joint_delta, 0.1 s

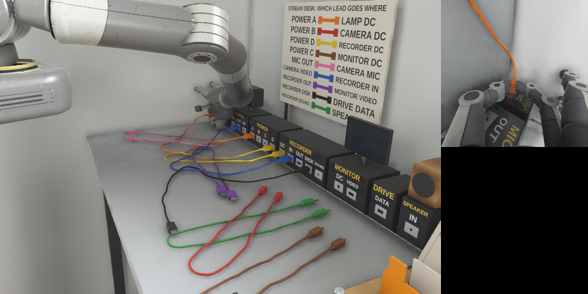R joints 35 94 62 76 -12 29 -108, 769 232 906, 32 82 -47, 9 47 88, 6, tips 0 -19 174, 30 98 176, 0 11 177, -30 107 171. Torso joints 879. Base. Camera -112 -824 1267, 62 71 -34, 75 -66 0

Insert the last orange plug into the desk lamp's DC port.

R483503500456491541488494t500519492i500500500m500470483r500500500 B500500500
